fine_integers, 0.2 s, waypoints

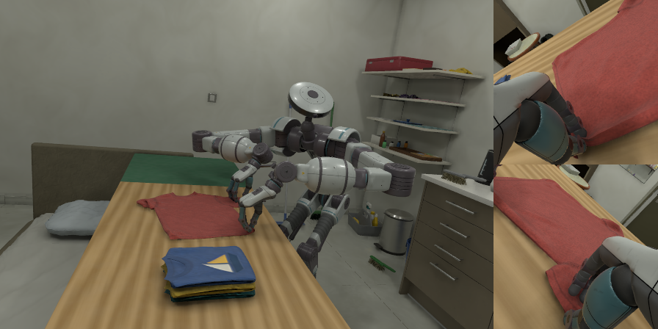R 603 -56 22, 6 -1 -100, 97 -24 6, 22, tips 21 34 153, 29 78 155, 6 76 155. L 824 202 29, 0 0 -100, -90 43 0, 0, tips 22 -46 154, 31 -63 155, 7 -59 154. Base. Camera 1770 971 551, -74 -64 -22, -67 74 11
60257,-5589,2223,24397,19105,661,2233,2082,3428,15348,2949,7757,15457,600,7645,15492,82356,20176,2940,16782,-26536,-56,0,2174,-4615,15360,3089,-6254,15475,662,-5856,15370,0,0,0

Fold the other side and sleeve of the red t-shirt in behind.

61106,-5868,1657,24349,19019,694,483,2098,4366,15302,2948,6922,15464,600,6646,15400,82432,20063,2914,16770,-26533,-69,0,2619,-8264,13705,2801,-3907,14297,692,-4851,14811,-14,-36,-6
